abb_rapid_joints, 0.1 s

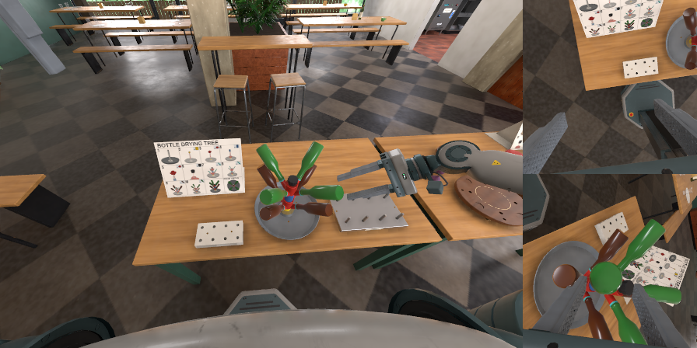R joints 78 88 -95 123 -54 45 -134, 444 -309 348, 17 75 -64, 50 50 71, 68. L joints -9 138 33 101 140 -94 32, 448 357 723, 0 0 -100, 0 -100 0, 128. Torso joints 877. Base. Camera 131 -6 818, 64 -4 -77, -7 -100 0
T_ROB_R: MoveAbsJ [78.3,88.2,-94.8,123.2,-53.9,44.5,-133.5], vmax, fine, tool0;
T_ROB_R: g_MoveTo 67.5;
T_ROB_L: MoveAbsJ [-9.0,137.6,32.5,101.5,139.7,-94.3,31.7], vmax, fine, tool0;
T_ROB_L: g_MoveTo 128.0;
Set_torso [877.2];
Set_base [0.0,0.0,0.0];

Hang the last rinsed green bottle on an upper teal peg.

T_ROB_R: MoveAbsJ [81.8,92.4,-89.9,121.9,-49.5,53.6,-133.3], vmax, fine, tool0;
